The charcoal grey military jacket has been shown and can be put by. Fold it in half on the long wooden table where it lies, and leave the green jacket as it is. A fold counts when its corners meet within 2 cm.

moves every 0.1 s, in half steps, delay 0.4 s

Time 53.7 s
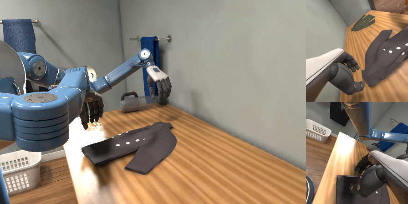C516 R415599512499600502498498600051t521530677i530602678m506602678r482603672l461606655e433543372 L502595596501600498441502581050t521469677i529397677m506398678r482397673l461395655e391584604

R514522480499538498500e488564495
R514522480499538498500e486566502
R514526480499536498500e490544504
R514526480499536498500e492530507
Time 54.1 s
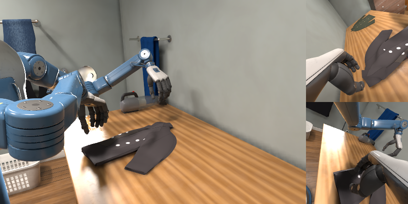C516 R420603508500600503525497597051t521530677i530602678m506602678r482603672l461606655e432545367 L502595596501600498441502581050t521469677i529397677m506398678r482397673l461395655e392584604

R514528480497536500500e491536511
R517540477496536498500e478572511
R517554477497534497500e468592509
R516566478499528498500e457606506
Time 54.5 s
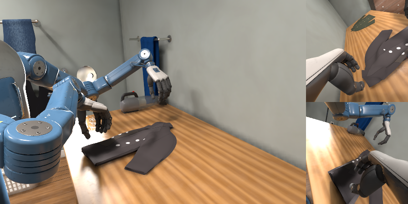C516 R423609503501600503551497586051t521530677i530602678m506602678r482603672l461606655e429557365 L502595596501600498441502581050t521469677i529397677m506398678r482397673l461395655e391584604

R511568482499520498500e447610506
R507558486496512498500e448598508
R505542490497508497500e465562509
R500522494499504498500
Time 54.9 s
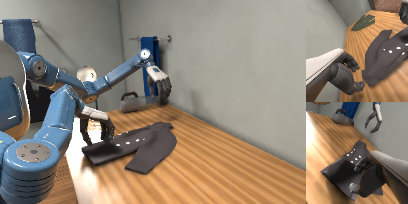C516 R428618499501600503572497570051t521530677i530602678m506602678r482603672l461606655e424571365 L502595596501600498441502581050t521469677i529397677m506398678r482397673l461395655e391584604

hold
hold
R497498500
R497500500
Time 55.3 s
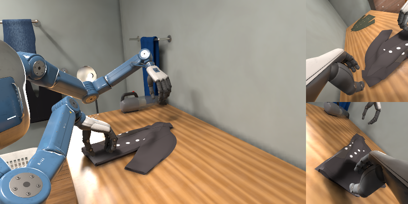C516 R430629496502600502578498563051t521530677i530602678m506602678r482603672l461606655e415590365 L501595596501600498441502581050t521469677i529397677m506398678r482397673l461395655e391584604

R500502500
R503506503
R504508505
R503508503
R500506500
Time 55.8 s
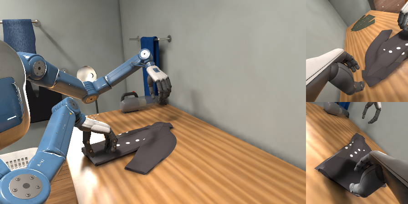C516 R430629496502600502578498563051t521530677i530602678m506602678r482603672l461606655e414590365 L502595596501600498441502581050t521469677i529397677m506398678r482397673l461395655e392584604

R499506498
R499508498
R497508500
R497508500e492512507
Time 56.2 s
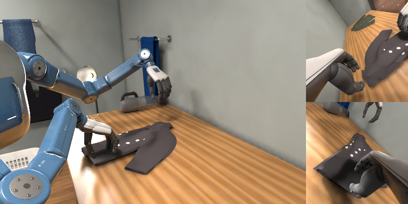C516 R431631497501600501578498563051t521530677i530602678m506602678r482603672l461606655e414591366 L502595596501600498441502581050t521469677i529397677m506398678r482397673l461395655e392584604

R497508500e487522506
R499508498e481528506
R499508498e480528507
R497508497e485520508
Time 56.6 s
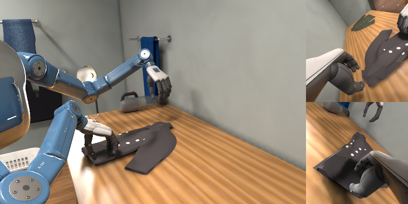C516 R431633497502600501578498563051t521530677i530602678m506602678r482603672l461606655e413592366 L502595596501600498441502581050t521469677i529397677m506398678r482397673l461395655e392584604

R496512498t500501500e493510504
R499496498e505494503
hold
hold
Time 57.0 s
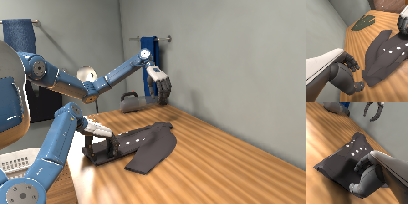C516 R431635497501600502578498563051t521530677i530602678m506602678r482603672l461606655e410597366 L502595596501600498441502581050t521469677i529397677m506398678r482397673l461395655e392584604

hold
hold
hold
Rt500501500
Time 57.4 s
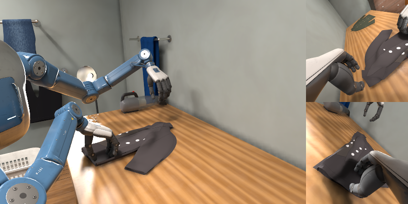C516 R431635497501600501578498563051t521530677i530602678m506602678r482603672l461606655e410597367 L502595596501600498441502581050t521469677i529397677m506398678r482397673l461395655e391584604

hold
R497500497
R499500496
R502500493
R505500490
R505500488
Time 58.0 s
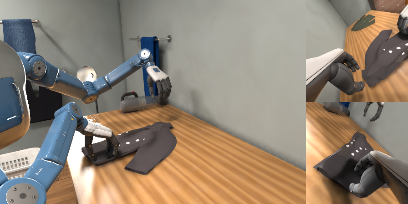C516 R431635497501600502578498563050t521531677i530602678m506602678r482603672l461606655e410597366 L502595596501600498441502581050t521469677i529397677m506398678r482397673l461395655e392584604

R507500486
R506500489
R505500490
Ri499499501m500500501
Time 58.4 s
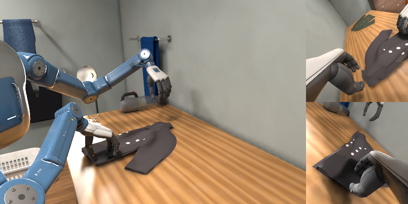C516 R432635496501600502578498563050t522531677i530602678m506602678r482603672l461606655e409597365 L501595596501600498441502581050t521469677i529397677m506398678r482397673l461395655e392584604

Rt498499501
Rt498499500
Rm499500500
hold
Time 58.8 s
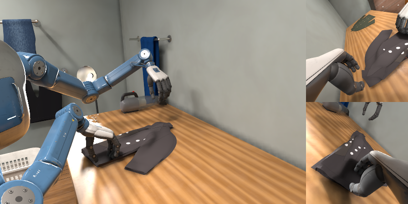C516 R433635494501600502578498563050t522532677i530602678m506602678r482603672l461606655e409597363 L502595596501600498441502581050t521469677i529397677m506398678r482397673l461395655e392584604

Rt498499500i500500499
hold
Rt500503500i500494500m500496500r500497500l500497500
R502500499498500501500t500505500i500496500m501494499r500495500l500496500
Ri500495500m501494500l500496500
R501500502t500505500i500494500m500494500r500495500l500495500
Rt500504500m500495500r500495500l500495500
R498498501t500505500i500494500m500494500r500495500l500495500
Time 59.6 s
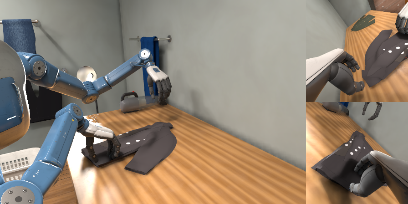C516 R433635494501600502578498563048t521532677i529601678m505601678r482602672l461605655e409597363 L502595596501600498441502581050t521469677i529397677m506398678r482397673l461395655e392584604

R500500500t500505500i500493500m500494500r500495500l500495500
R500500500502500499500t500505500i500493500m500494500r500495500l500494500
Rt500506499i500492499m500494499r500495500l500494500
R497500500t500507499i500492499m500493499r500495500l500494500
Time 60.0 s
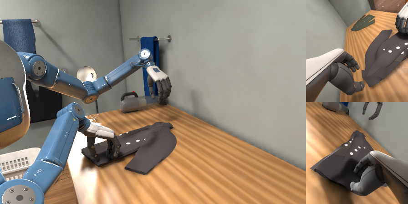C516 R434635494501600501578499563037t521536677i529594679m506594678r482595672l461599655e410596364 L502595596501600498441502581050t521469677i529397677m506398678r482397673l461395655e392584604

R498502501t500507499i500492499m500493499r500495500l500494500
Rt500502499i500493499m500494499r500495500l500494500
R498500501502500499500i500493500m500494500r500495500l500494500
Ri500493500m500494500r500495500l500494500
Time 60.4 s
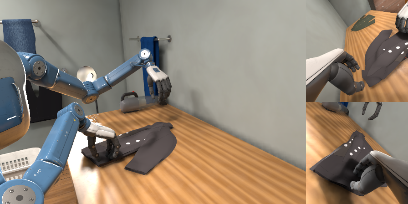C516 R435635495501600501578498563028t521539677i530588679m506589679r482589672l461591655e410596364 L502595596501600498441502581050t521469677i529397677m506398678r482397673l461395655e392584604

R497500500i500493499m500494499r500495500l501494500
R498500501i500491498m500493499r500495500l501494500
Ri500493499r500495500l500494500
R500500500i500495499m500495500r500495500
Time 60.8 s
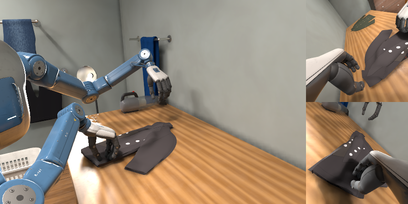C516 R435635495502600502578498563019t521542676i530581679m506583678r482582673l460583655e409596364 L502595596501600498441502581050t521469677i529397677m506398678r482397673l461395655e392584604

R500500500500500497500m500495500r500495500
Rt501504500i500499500m500499500r500496500
Rt502518496i499493498m500497498
Rt503533490i498485494m501493496
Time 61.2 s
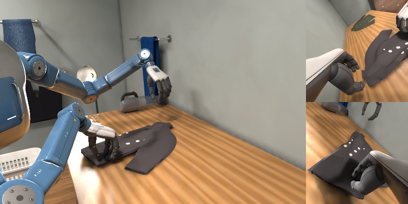C516 R435635495502600502578497563012t521541676i530572678m506575678r482576673l461575656e409597364 L502595596501600498441502581050t521469677i529397677m506398678r482397673l461395655e392584604

Rt504540485i498480491m501490495
Rt504530488m501492497
Rt505528488
Rt505529488m500493497
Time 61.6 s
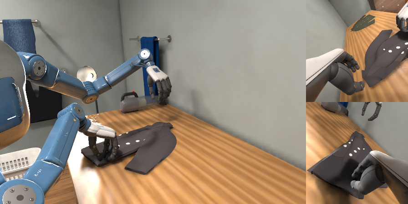C516 R436635496503600502578497563006t521544676i530569678m506572678r482570673l460573656e409597364 L501595596501600498441502581050t521469677i529397677m506398678r482397673l461395655e392584604

hold
R497496500t505527489i501482492m500495497r500501500l500501500
R497488500t504510496i502496498m500509501r499512501l499509501
R499480496500504500500t502487502i502520502m499521503r500523502l499522501
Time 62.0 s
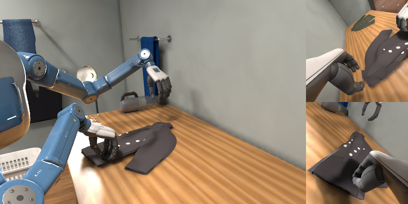C516 R436635496503600502578497563000t520556674i527569677m507566676r482570673l460573656e409597364 L502595596501600498441502581050t521469677i529397677m506398678r482397673l461395655e392584604

R501476492500514503500t502475503i502527501m500536505r500525500l500525500
R501480489500524503500i501524501m501524501r501514499l501515499
R501488486498528501500i501515499m501513499r500510499l502510499
R502494485497528503500l501506499
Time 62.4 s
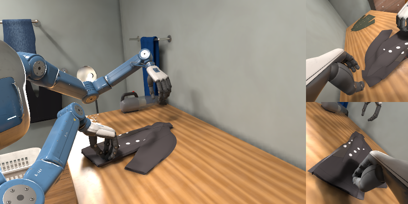C516 R436634496503600502578497562000t520557673i528571678m505571676r481578673l460580656e410597364 L502595596501600498441502581050t521469677i529397677m506398678r482397673l461395655e392584604

R502498485497526503500r500504500
R504498486497526503500e498506523
R501498486497528503500e500506524
R501498486497528503500e498508525
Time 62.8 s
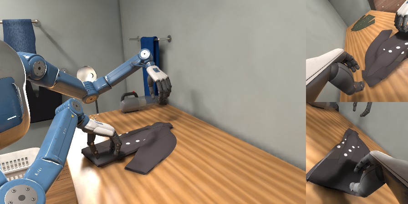C516 R436631493501600502587498548046t522533676i529599678m506601678r482600673l461602656e409598367 L502595596501600498441502581050t521469677i529397677m506398678r482397673l461395655e392584604

R502500485498526501500e501504523
R504500486498526501500e516484518
R504498486497528503500e521476518
R504498486497528503500e513488524
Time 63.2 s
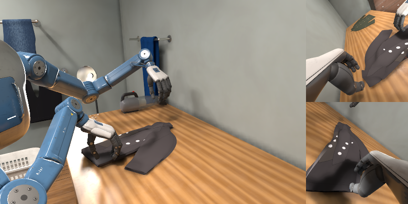C516 R437630490499600501595501530049t522532676i529601678m506602678r482602673l461605655e408600370 L502595596501600498441502581050t521469677i529397677m506398678r482397673l461395655e391584604

R501498486497526503500e506496522
R499498487497522503500e509490519
Re511488512
R500498497
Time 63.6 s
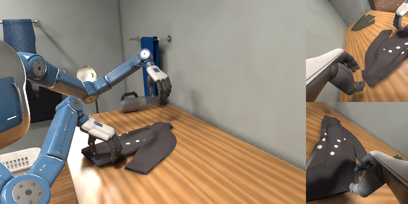C516 R438631487497600501599503510049t522532676i529601678m506602678r482602673l461605655e409599373 L502595596501600498441502581050t521469677i529397677m506398678r482397673l461395655e392584604

hold
hold
hold
hold
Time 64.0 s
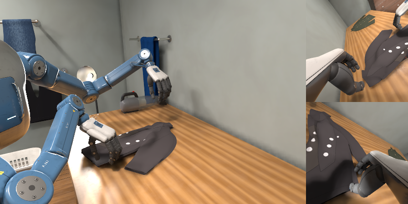C516 R438631485495600501600505498049t522532676i529601678m506602678r482602673l461605655e410598375 L501595596501600498441502581050t521469677i529397677m506398678r482397673l461395655e391584604

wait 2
R497504497
R499514496
R499522496
R499522498
R497516500
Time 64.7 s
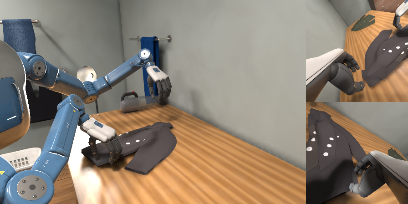C516 R439631485495600500600505498049t522532676i529601678m506602678r482602673l461605655e411598375 L502595596501600498441502581050t521469677i529397677m506398678r482397673l461395655e392584604

R497510500
R496506498
hold
R499504498
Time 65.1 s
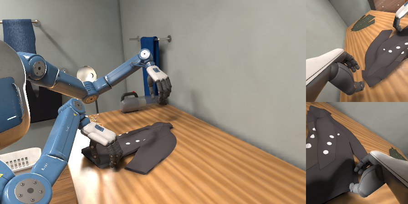C516 R439635485495600500600505498049t522532676i529601678m506602678r482602673l461605655e409599374 L502595596501600498441502581050t521469677i529397677m506398678r482397673l461395655e392584604

R499502498i501499500
hold
hold
Rt500500501i500499500
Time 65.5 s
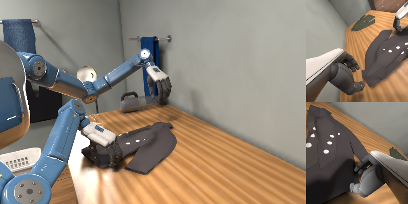C516 R439636485495600500600505498048t521532676i530602678m506602678r482602673l461605655e409600374 L501595596501600498441502581050t521469677i529397677m506398678r482397673l461395655e392584604

R499504498500502503500
R499504498500500506500
R499504498500500506500
hold
R496504498500500500500
hold
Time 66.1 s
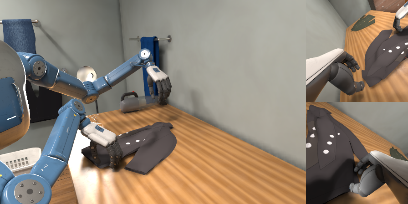C516 R439636485494600500600506498048t521532677i530601678m506602678r482602673l461605655e409600375 L501595596501600498441502581050t521469677i529397677m506398678r482397673l461395655e392584604

Ri499499501
Rt501500500
Rt501500499
R497504497498496501500
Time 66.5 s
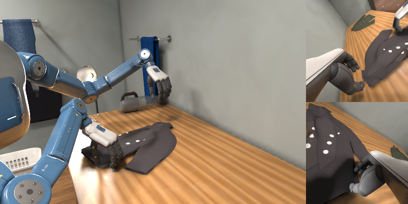C516 R439636485492600501600508498049t521532677i530601678m506602678r482602673l461605655e409600375 L502595596501600498441502581050t521469677i529397677m506398678r482397673l461395655e392584604

R498504494498492501500i500500499
R499504493498488501500
R499504493498484501500
R499502493501482502500t499500500
R499502493501484502500
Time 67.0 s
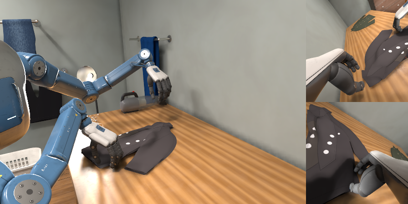C516 R439636485493600500600507499048t521532676i529601679m506602678r482602673l461605655e409600374 L501595596501600498441502581050t521469677i529397677m506398678r482397673l461395655e392584604

R499504493501484502500
R499504493498486501500t499503500i500499500m500498500r500497500l500497500
R498502494498490501500t499508499i500497500m500497499r500494500l500494500
R497504497500494500500t499512498i500494499m500496499
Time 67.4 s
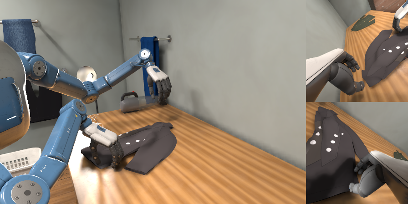C516 R439636484493600499599507510049t523531676i529601678m506602678r482602673l461605655e410598370 L502595596501600498441502581050t521469677i529397677m506398678r482397673l461395655e392584604

R497504497t499509498r500496500l500496500
Rt499503500i500496500
R497502497t499499500i500498500r500498500l500498500
Rt499498501i500499500r500498500l500498500
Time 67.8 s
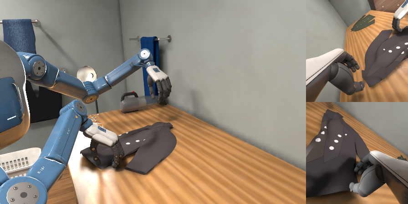C516 R440636483493600498598508519045t523534676i529601678m506600678r482599673l461602655e410597367 L501595596501600498441502581050t521469677i529397677m506398678r482397673l461395655e392584604

R497502497498498501500t499497501l500498500
R498504494498494501500t499497501
R498504494498490501500m500499501r500499500
R498504494500488500500t499498500
R499504493500486500500
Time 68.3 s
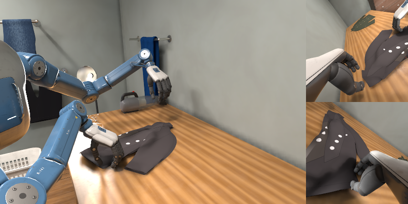C516 R440636483493600499598507520037t522540675i529598678m506597677r482594673l461597655e410597366 L502595596501600498441502581050t521469677i529397677m506398678r482397673l461395655e392584604

R499504493500486503500l500499500
R498504494500490503500
R499504496500494500500
Rt499499501
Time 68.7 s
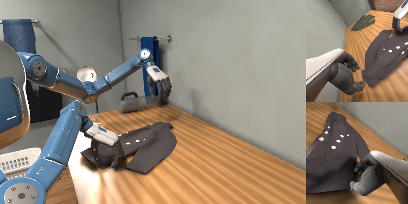C516 R440636483493600498596507526039t523538676i529598677m506597678r482593673l461596655e410596365 L502595596501600498441502581050t521469677i529397677m506398678r482397673l461395655e392584604

hold
hold
R495496497t499499500i500500501
R495490497t499496500i500502501m500503500r500504500l500504500
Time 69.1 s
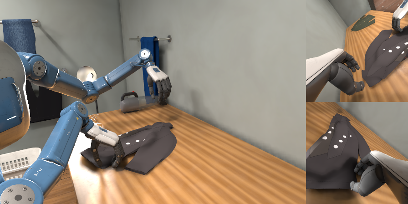C516 R440636482493600498594508533039t522537676i529598677m506596678r482593673l461595655e410595362 L502595596501600498441502581050t521469677i529397677m506398678r482397673l461395655e392584604

R497478497t499492500i500506500m500508500r500511500l500511500
R500462497t500491500i500508500m500510500r500514500l500514500
R502442493t500493500l500511500
R506428489e524464503
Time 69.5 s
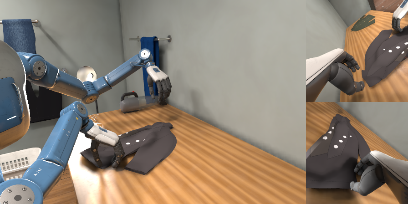C516 R440635482493600498594508533040t522536677i529599678m506597678r482593673l461595655e410595362 L502595596501600498441502581050t521469677i529397677m506398678r482397673l461395655e392584604

R508416485e527456503
R509410486e528456508
R506416489e525462510
R503430492e531448505
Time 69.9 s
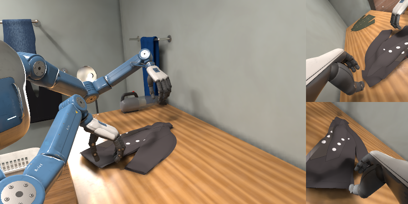C516 R441627481493600498594508533059t521527677i529606678m506607678r482607673l461610655e412592362 L502595596501600498441502581050t521469677i529397677m506398678r482397673l461395655e392584604

R502450493e529444496
R500468494e521454497
R499484496e511476501
Re505490503
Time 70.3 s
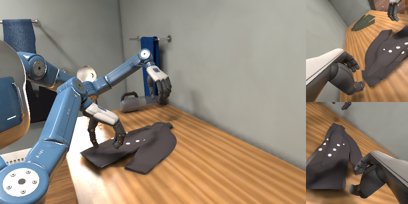C516 R442609479493600498594507533060t521526677i529607678m506607678r482608673l461611655e417584362 L502595596501600498441502581050t521469677i529397677m506398678r482397673l461395655e391584604

hold
hold
hold
hold
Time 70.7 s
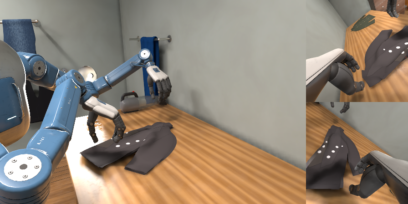C516 R443604478493600497594508533060t521526677i529607678m506607678r482608673l461611655e422575361 L502595596501600498441502581050t521469677i529397677m506398678r482397673l461395655e391584604

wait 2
R486512493
R475526487
R464542483
R460552482
R460568482
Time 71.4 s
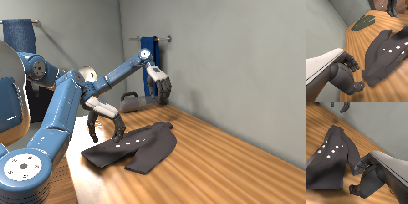C516 R443604478493600497594508533060t521526677i529607678m506607678r482608673l461611655e422575361 L502595596501600498441502581050t521469677i529397677m506398678r482397673l461395655e391584604

R461578483e470538478
R471574488e474532483
R481562490e478528487
R488548495e483524493
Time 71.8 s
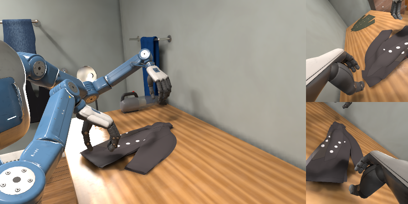C516 R436614474493600498594508533060t521526677i529607678m506607678r482608673l461611655e418580357 L501595596501600498441502581050t521469677i529397677m506398678r482397673l461395655e392584604

R492534497e488516495
R495516497
R496504498
hold
